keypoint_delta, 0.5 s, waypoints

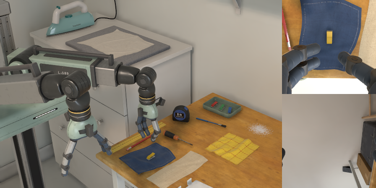R -201 781 1058, 0 100 0, 75 0 66, 126, tips 0 -75 146, 12 74 147, -12 74 147. L -22 951 1423, 0 100 0, 63 0 -78, 25, tips 0 22 146, 12 -21 147, -12 -21 147. Camera 1056, -3 48 88, 100 6 0

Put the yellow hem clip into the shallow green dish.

R500500500 L510567508506500497498500502t500500500i500500500m500500500
